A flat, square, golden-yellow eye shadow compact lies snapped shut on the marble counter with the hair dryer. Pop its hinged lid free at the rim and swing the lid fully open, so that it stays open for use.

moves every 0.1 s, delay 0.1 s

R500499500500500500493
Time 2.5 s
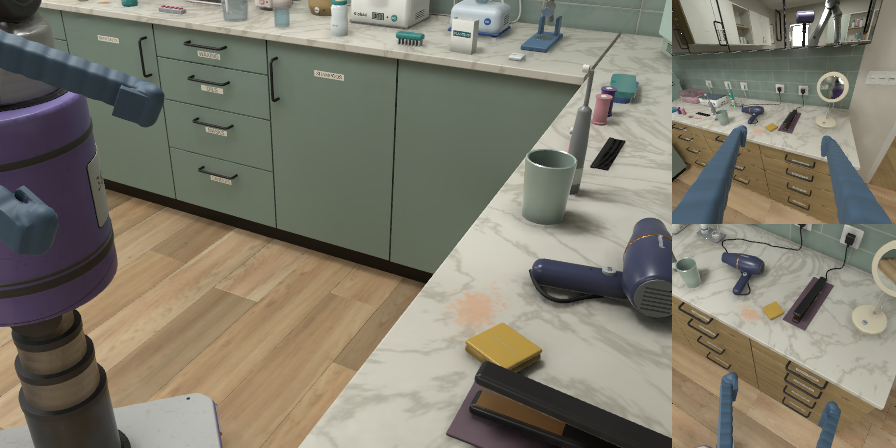C530 R447566393586549490480516403190e361409434

R507500501499499502500
R517501501498496505483
R528503502498494507500
R535505503497493509500
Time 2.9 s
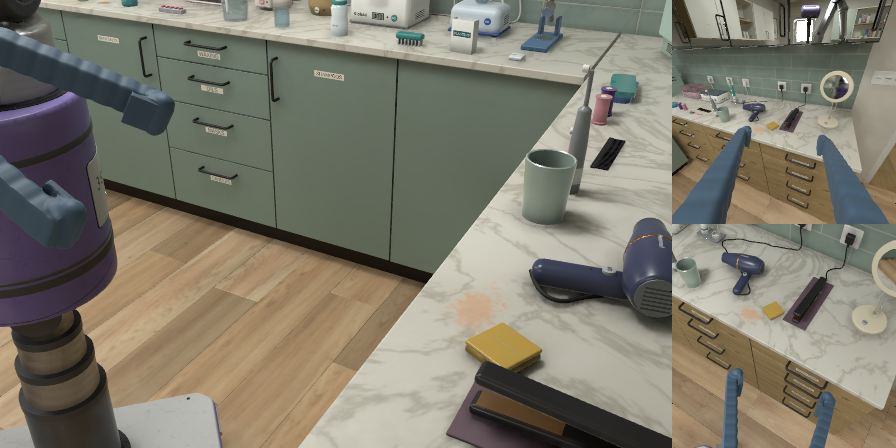C530 R454567394584555493484513402169e368407438

R537505503496493510486
R538505504496493510500
R538506503497493509500
R536507502497493509485
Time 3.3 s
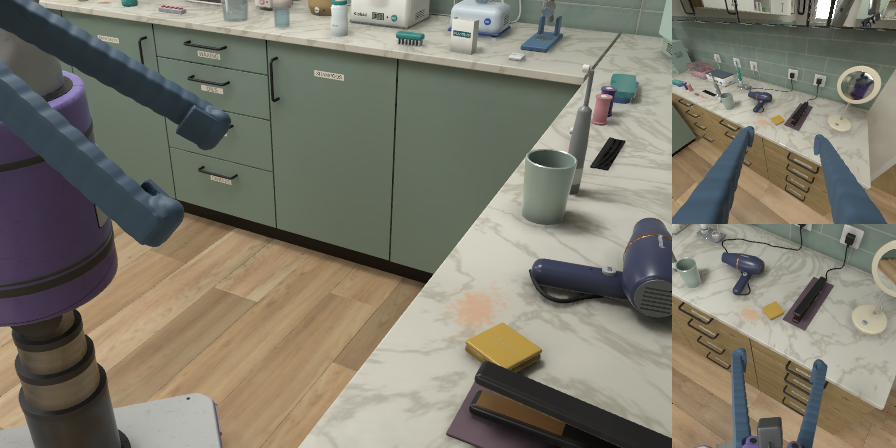C530 R468569395576565499493507400155e379404445

R537508503496492509500
R539509504496492510485
R540511503496492510500
R541511503496492510500
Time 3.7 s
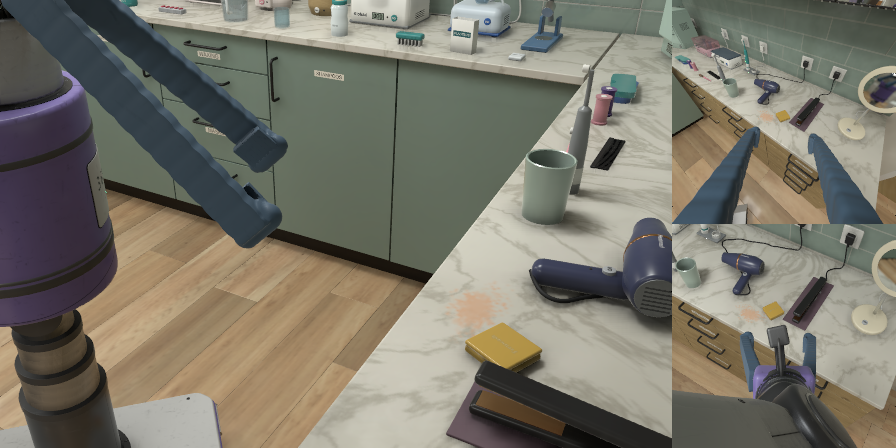C530 R485573396564577504505502400125e391403449

R542512503496491510485
R544515503495491511500
R545517502495490511483
R545518503495490512500
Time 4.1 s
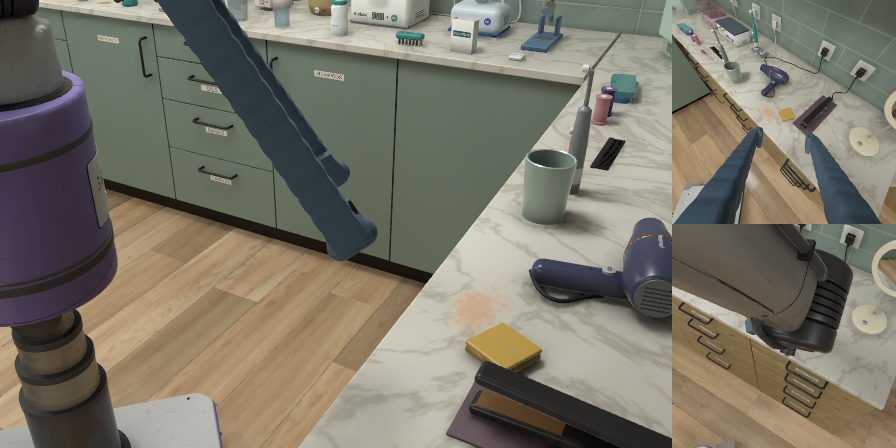C530 R504580397549587507519497402105e406406449

R544520502495490512485
R544523502495490512500
R542526502495490512500
R541529502495489513500
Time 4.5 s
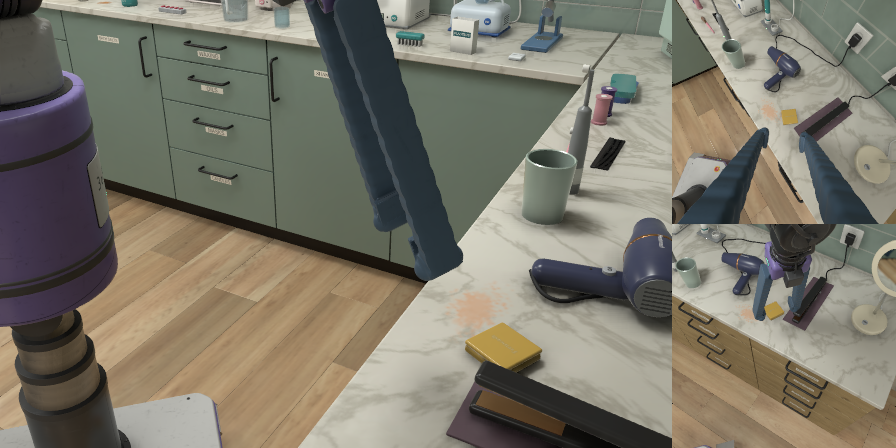C530 R523590398529596507535496406080e428416446

R538531502495489513500
R535535501494489512500
R529537501494490511500
R520535501496492508500
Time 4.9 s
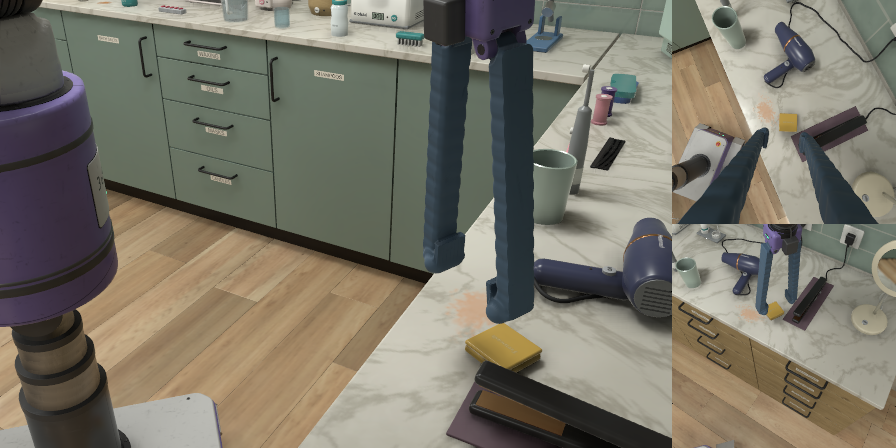C530 R540605400506600503551500414080e455434444

R511530500497495504500
R504522499498498501500
R501513500
R500505500
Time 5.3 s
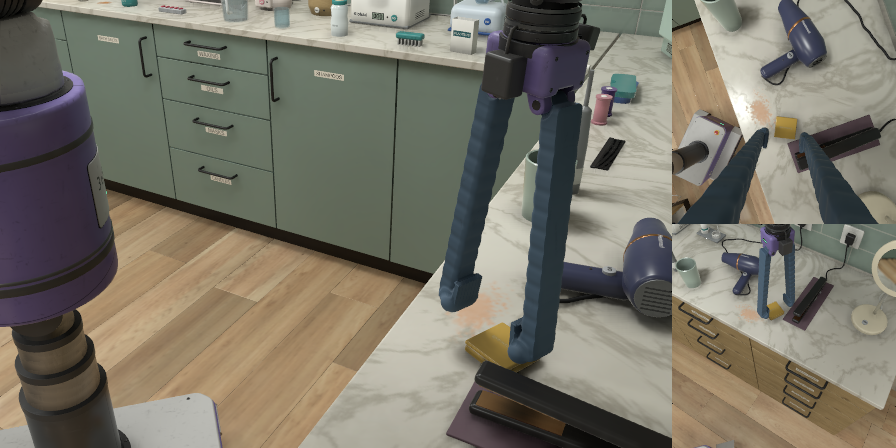C530 R544617400498600500557501418080e469447444

hold
R499498500
hold
hold
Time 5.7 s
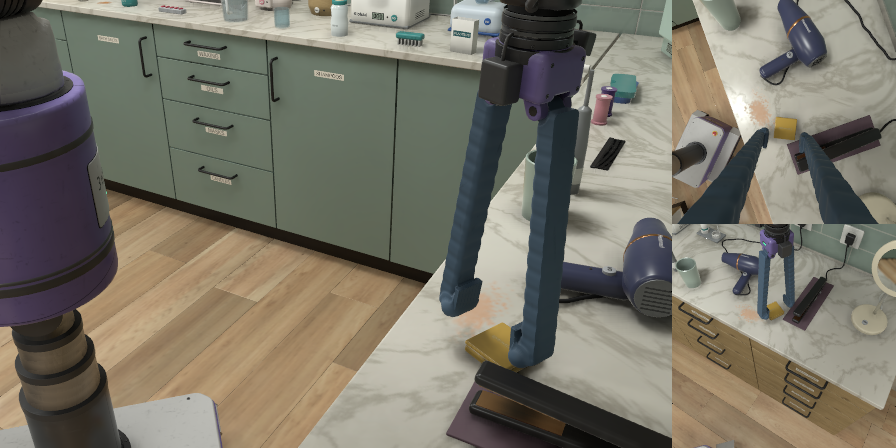C530 R544618400500600500556500417080e469447444

hold
hold
hold
hold
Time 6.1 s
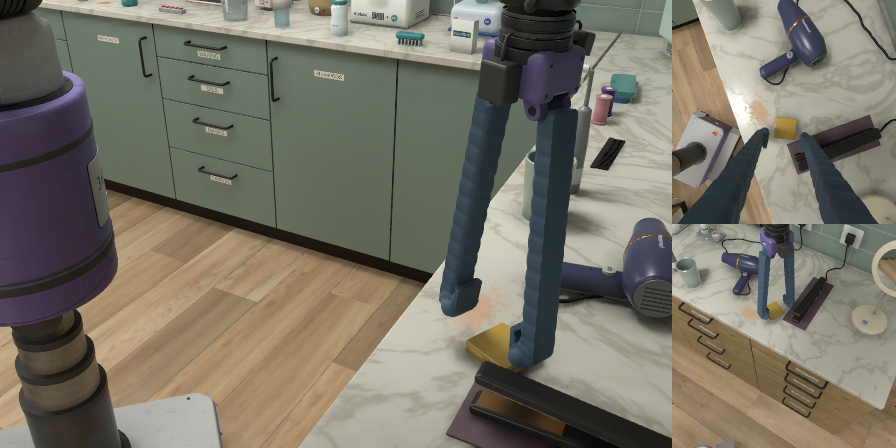C530 R544618400500600500556500417080e469447443

R499497500
hold
hold
hold
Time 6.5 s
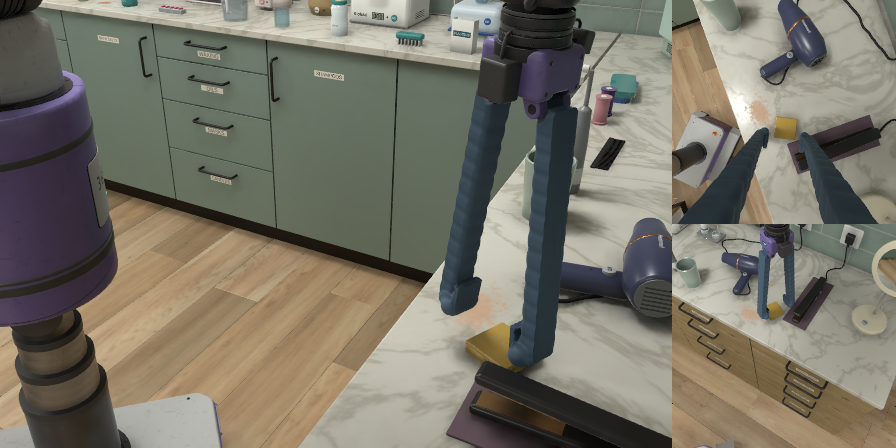C530 R544617400500600500556500417080e469447444

R500509499
R500518499
R500520499
R500513500
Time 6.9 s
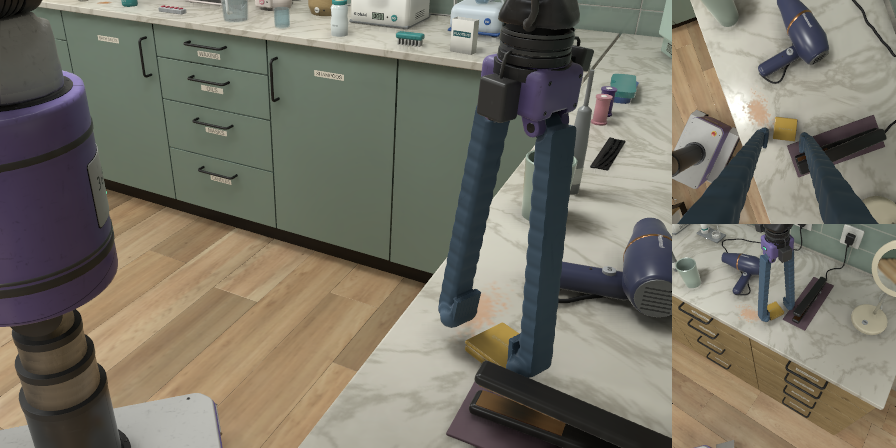C530 R544623400499600500556500417080e470449443

R499507500
R499505500
R500502500
hold
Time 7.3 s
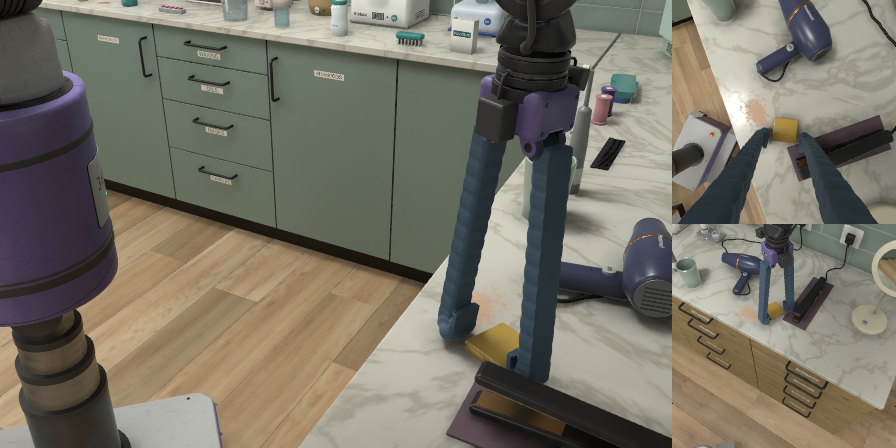C530 R544627400499600500556500417080e472452442

R500498500500500499460
R499498500500500500460
R499498500500500500460
R500499500500500500490
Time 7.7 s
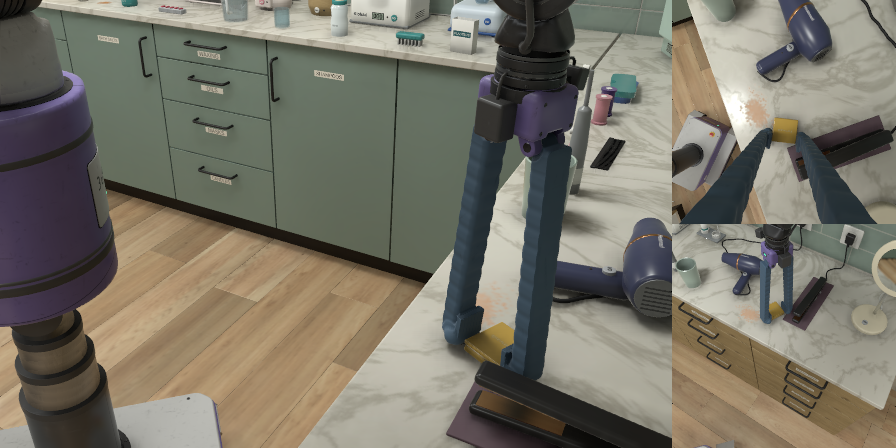C530 R545626400500600500556500417062e472452442

R500499500500500499490
R500500500501500498490
R500501501502500497500
R502502502502500498500
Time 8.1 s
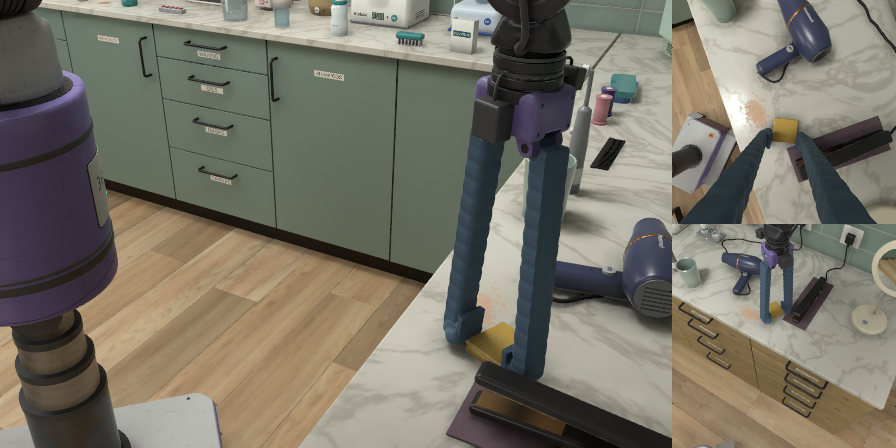C530 R545627400502600501556500417062e471451441

R503502503502500498500
R503502503502500498500
R503502503502500498500
R503501504503500497500
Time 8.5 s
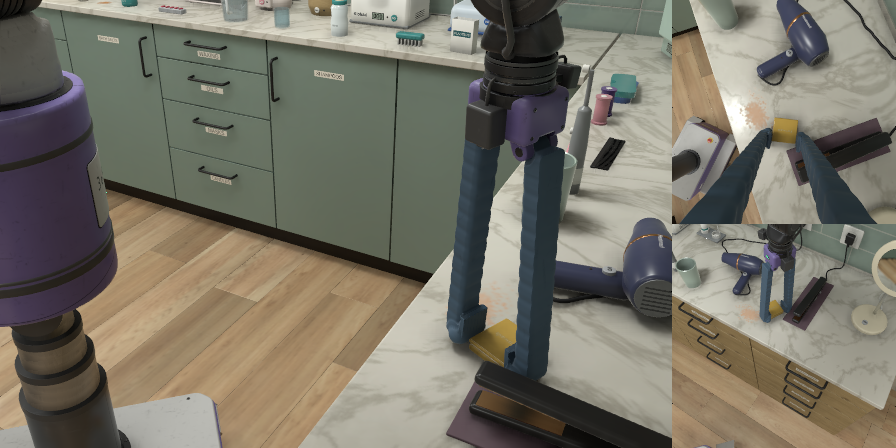C530 R546626400505600504556500417062e470450440

R504501504504500495500
R502499502505499493500
R500498501506499492500
R500497501507500490500
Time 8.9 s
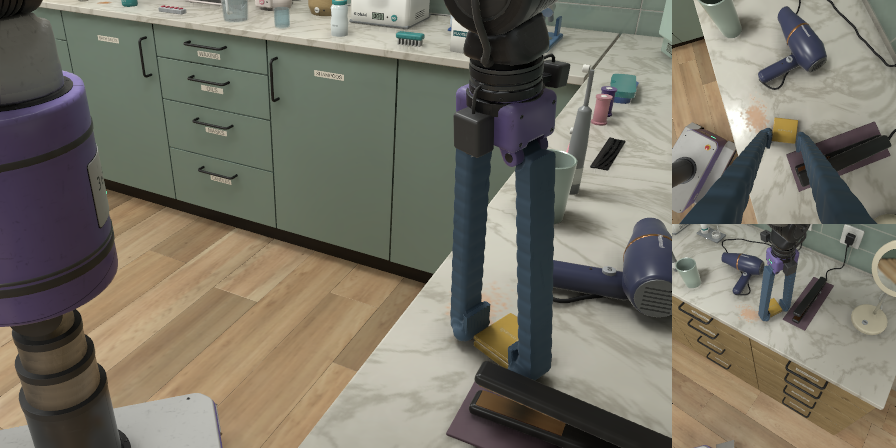C530 R547626402513599509557500418062e467449438

R500497501508500489500
R501497501509500487500
R501497501509500487500
R501497500509500487500
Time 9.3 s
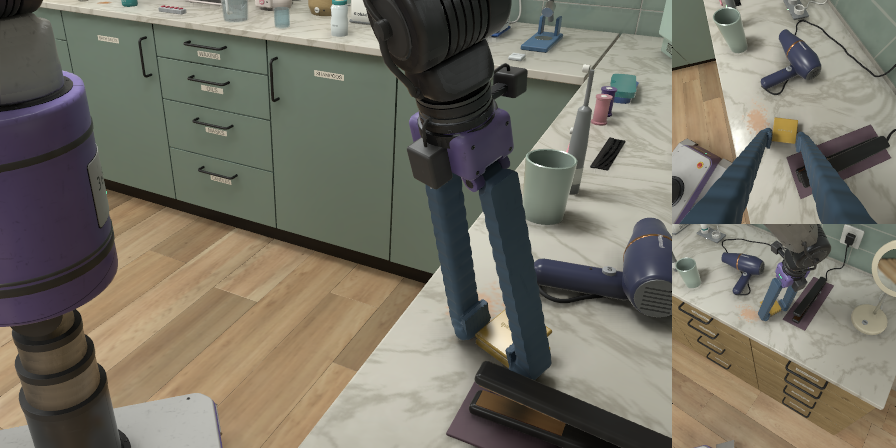C530 R548626402529594520557500418062e460447430

R501497500509500488500
R501498500506500492500
hold
hold
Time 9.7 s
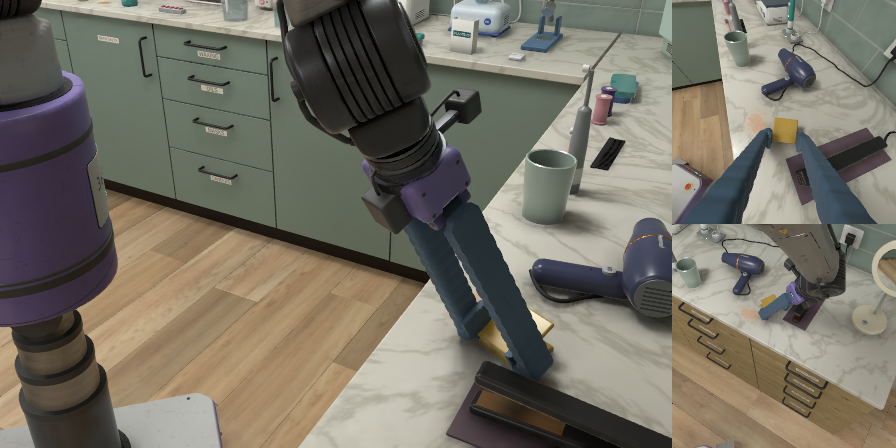C530 R548625402541586529557500418062e454450420

hold
hold
R499498500500500500518
hold
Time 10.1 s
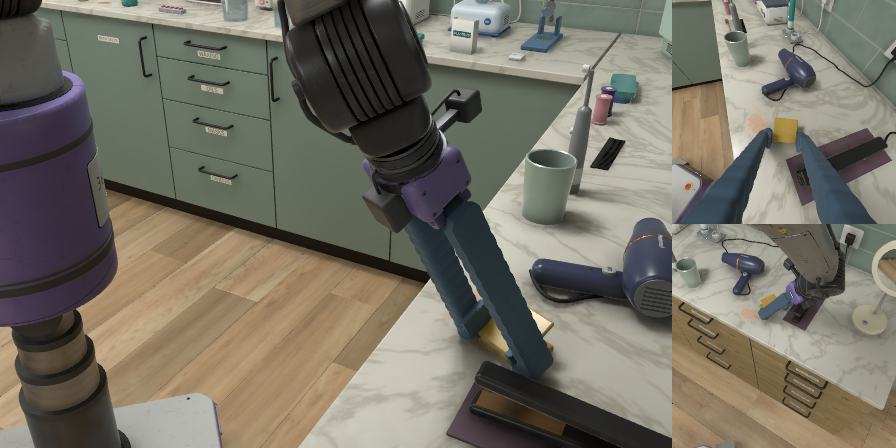C530 R548625402541587528557500418062e454450420

hold
hold
hold
R504497504497500504500
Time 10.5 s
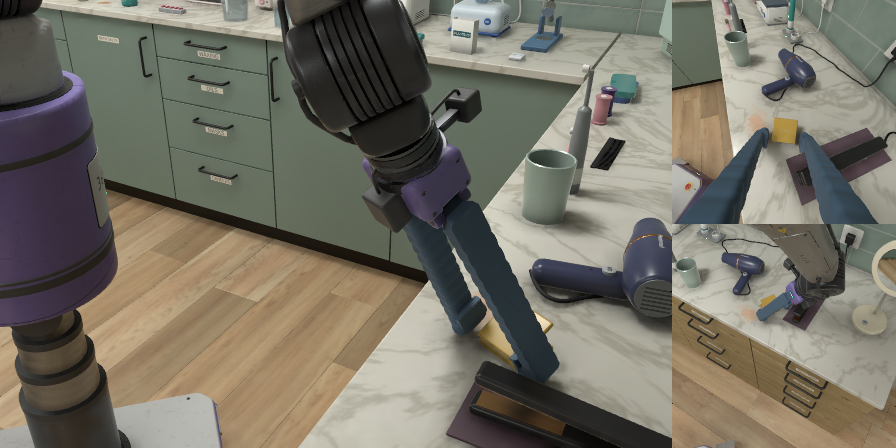C530 R548625402541587528557500418080e454450420

R510494508493499510500
R514493512490499514500
R515494510489500516500
R514495509490500515500
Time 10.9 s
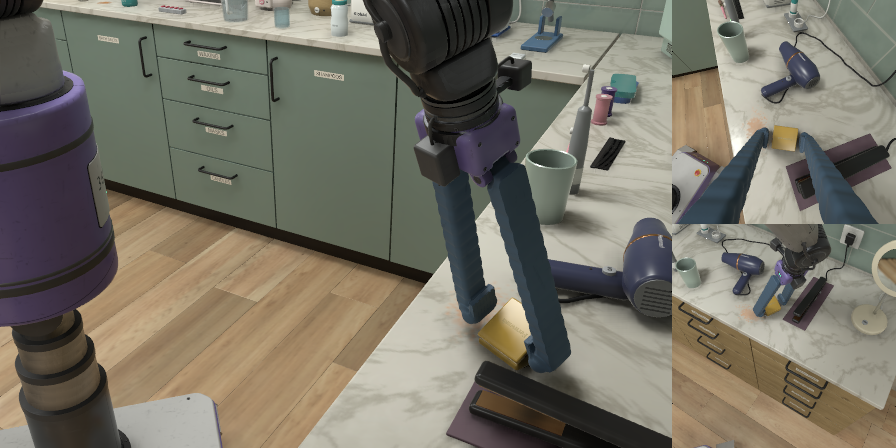C530 R552624406528594520557500418080e460448430

R515496510489500515500
R515498509489500515500
R515499509489501515500
R513500508489501514500
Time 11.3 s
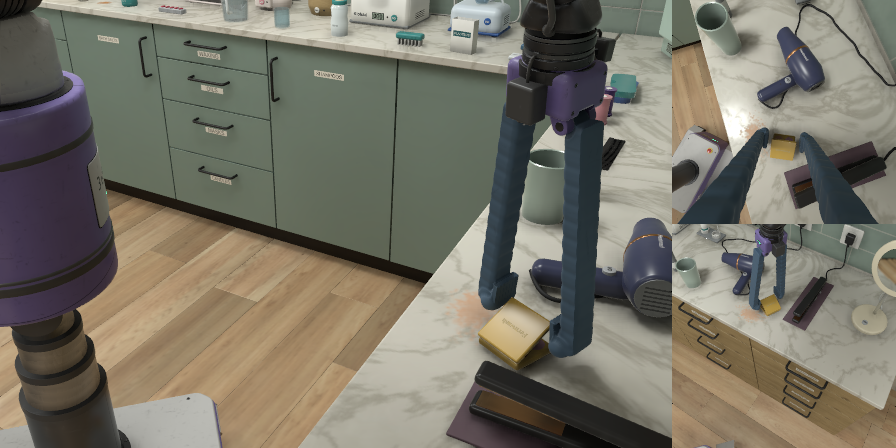C530 R559622410506600505558501418080e473452444

R511500507491500511500
R507499505494500507500
R502499502496500504500
R500499501
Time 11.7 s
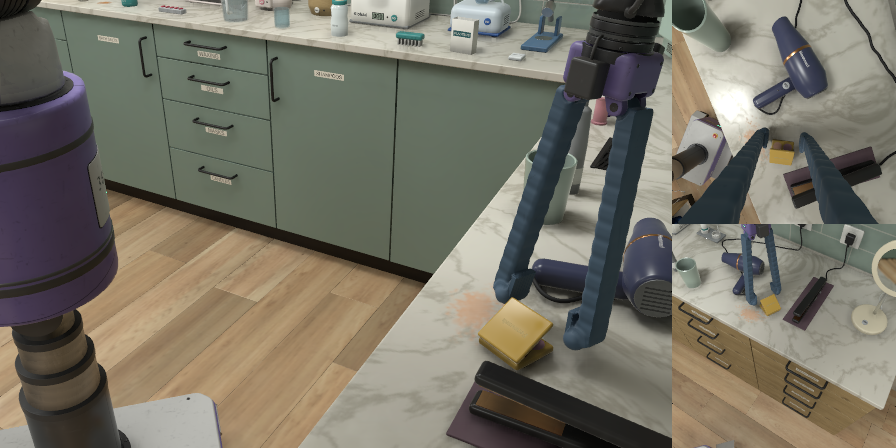C530 R564623413490599494557501418080e485463453

hold
hold
hold
R500499500500500500460
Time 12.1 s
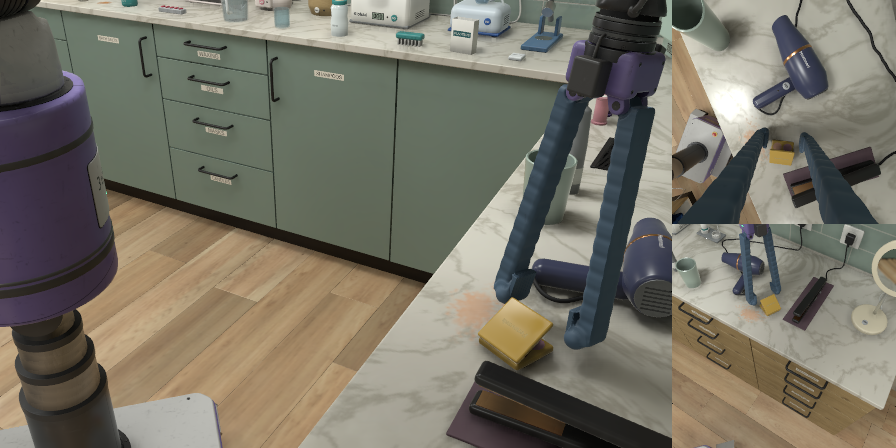C530 R564623413490599493557500418080e487464455

R500499500500500500460
R499498500500500500460
R499498500500500500476
R499498500
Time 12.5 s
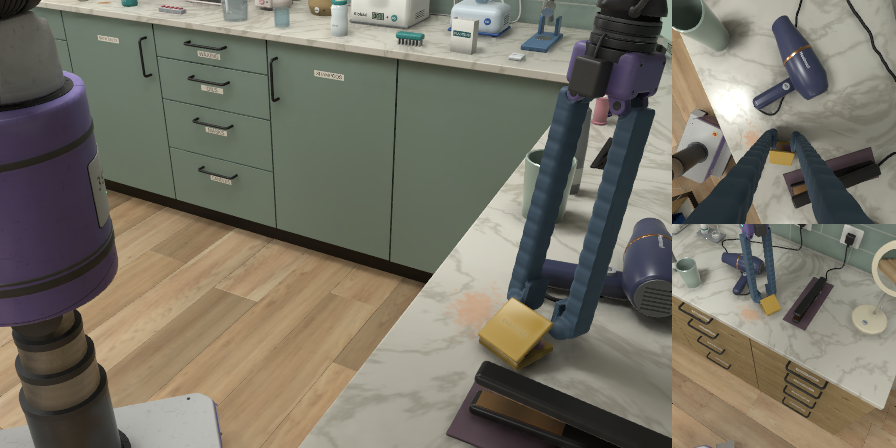C530 R564623413490599493557500418024e487464455

hold
R496500498
R492504495
R491502494
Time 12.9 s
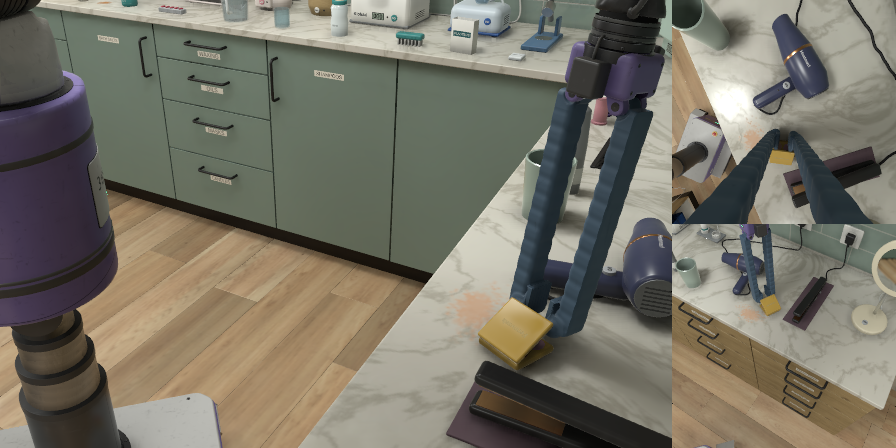C530 R563624413490599493557500418021e487464455

R494495496
R495489497
R495487497
R494486496
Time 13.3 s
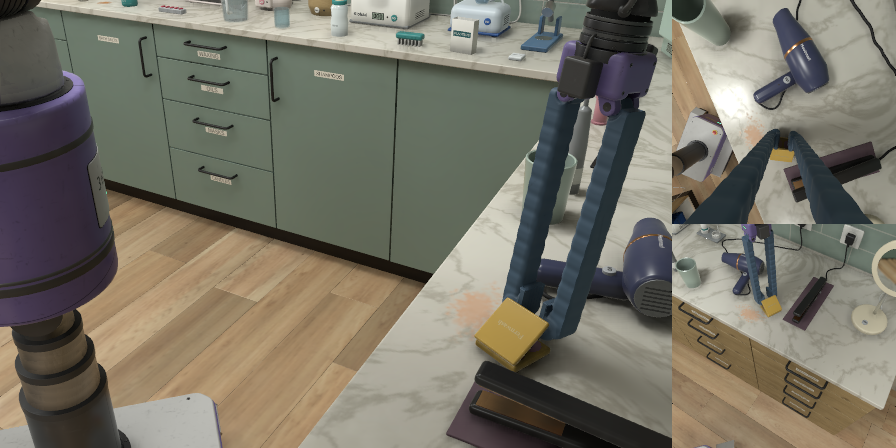C530 R560622411490599493557500418021e485462453

R493486496
R492488495
R491489495
R491490494
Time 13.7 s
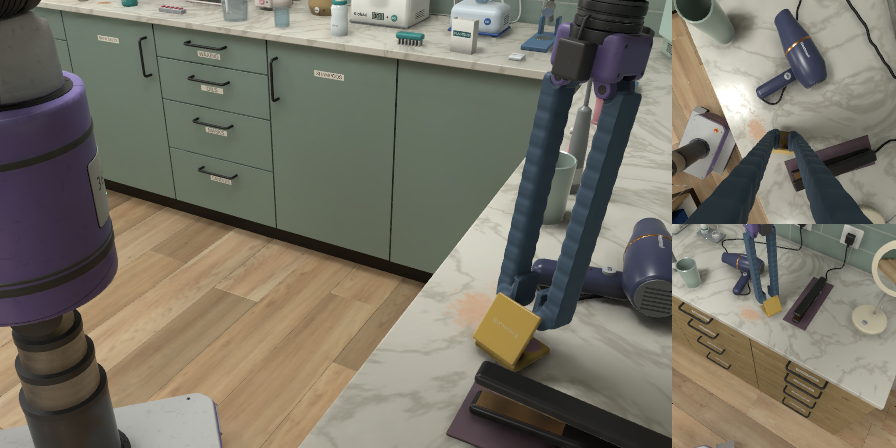C530 R558617409490599493557500418021e482458453

R490491493
R489494492
R488496492
R488498493
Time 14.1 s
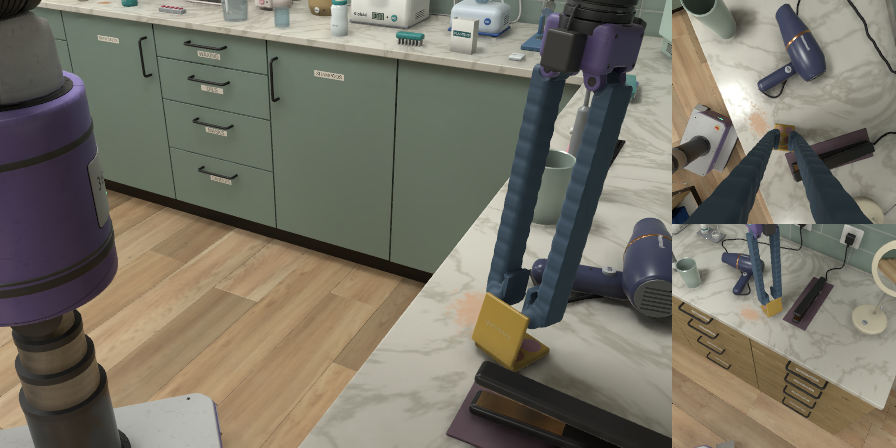C530 R554615406490599493557500418021e479454452

R488501493
R489503493
R489504493
R490504494
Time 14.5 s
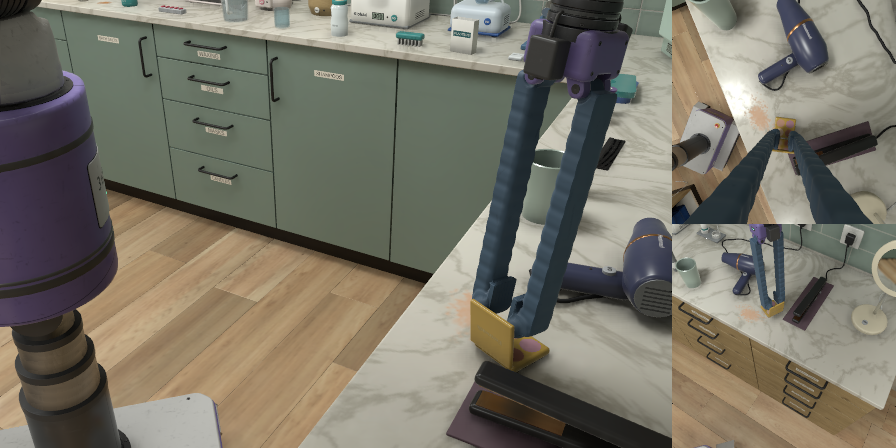C530 R549616403490599493557500418021e477452450

R493503495
R495502497
hold
hold
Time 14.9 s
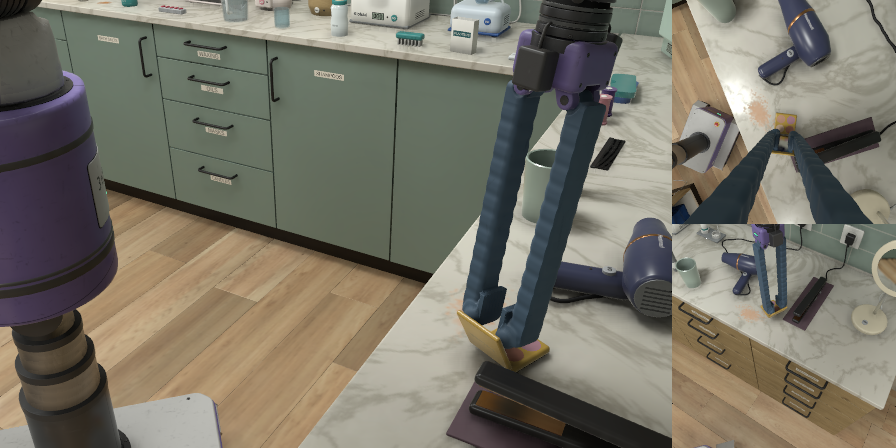C530 R546618401490599493557500418021e476452448

hold
hold
R501497501
R502494502
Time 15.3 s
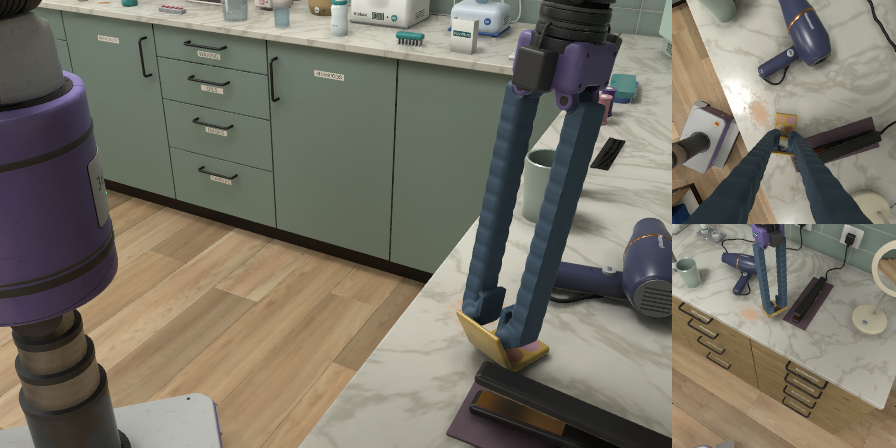C530 R546617401490599493557500418021e476452448

R503489504499500498500
R502484506497500495511
R496476508495500491500
R490471508494500489540
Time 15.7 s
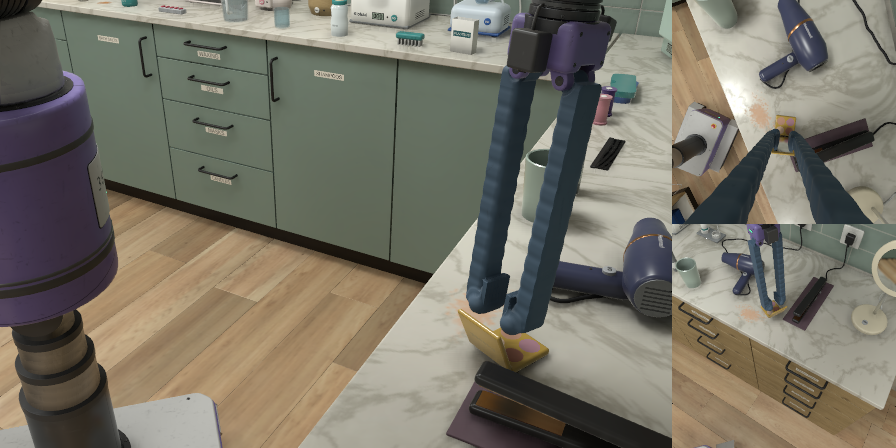C530 R548613403495599490557495418030e473448451

R482468508494500488540
R478468507494500488540
R474467507494500489540
R472466508494500490540
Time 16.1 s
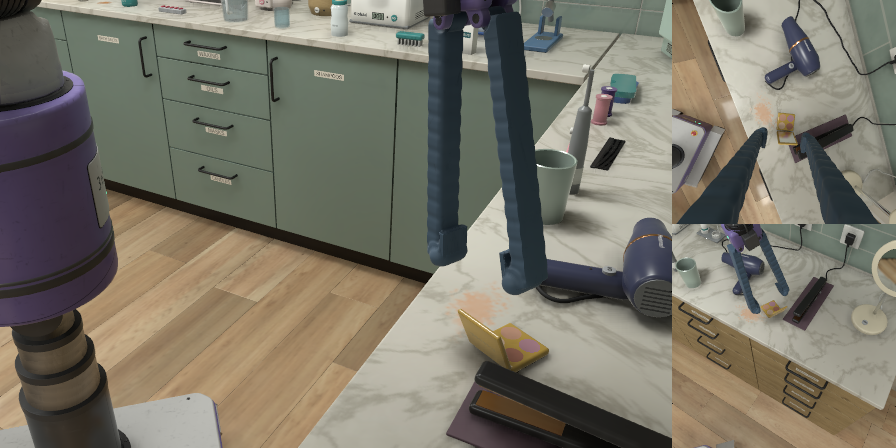C530 R540600407514597480554476420095e455427460

R474470508494500491523
R479475508495501492500
R487485506498501496500
R495494502
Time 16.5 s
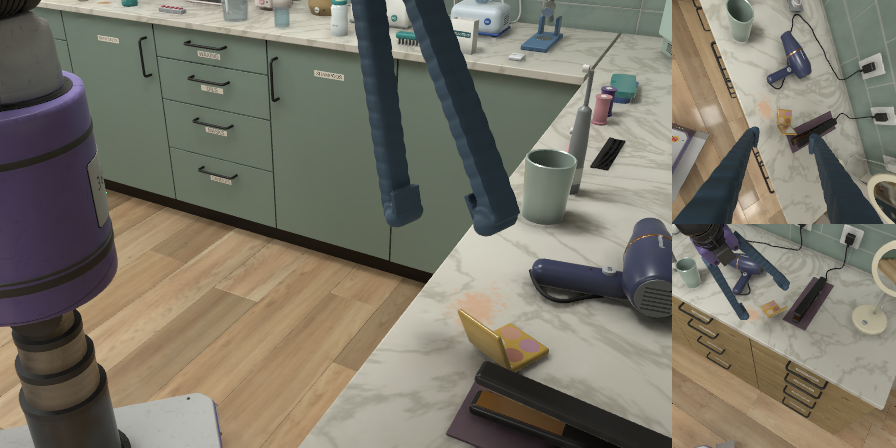C530 R530588410528592472549461422130e435411470

R499500499500500501500
hold
hold
hold
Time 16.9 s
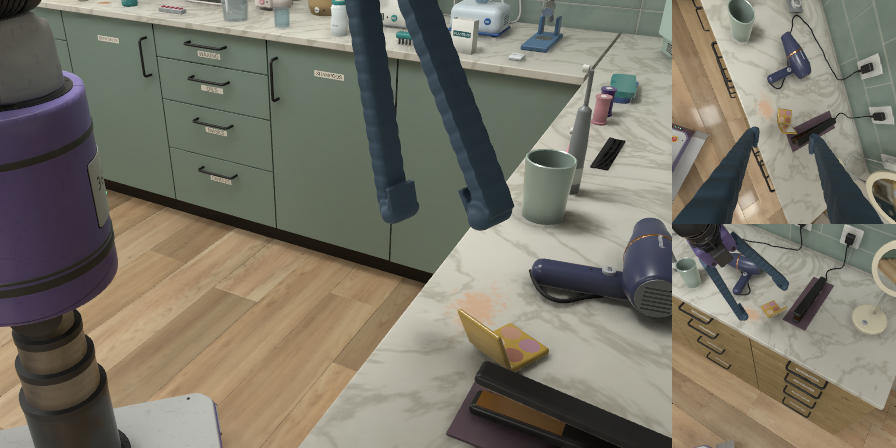C530 R529587410528592472550461422130e433410471

R500499500
hold
hold
R500499501
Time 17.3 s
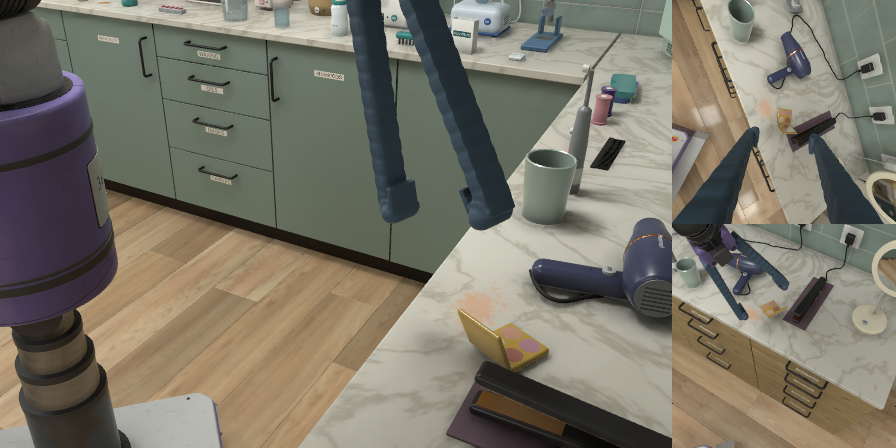C530 R530587410527592472550461422130e434410471

hold
hold
hold
hold
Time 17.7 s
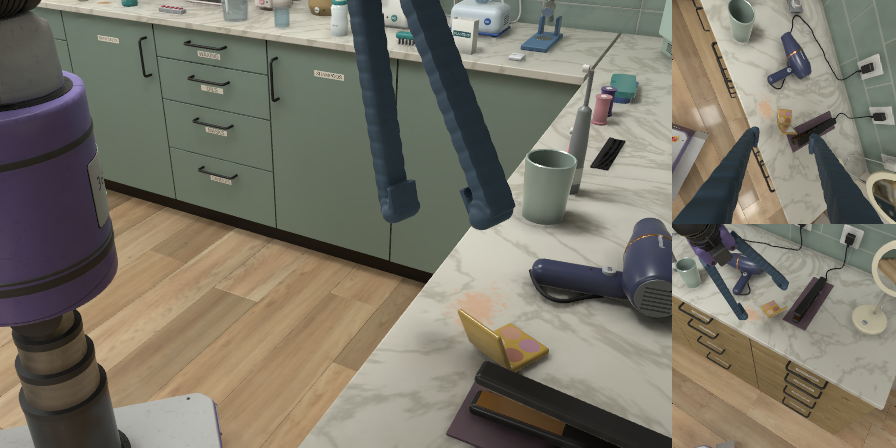C530 R530587411527592472550461422130e434410471

hold
hold
hold
hold
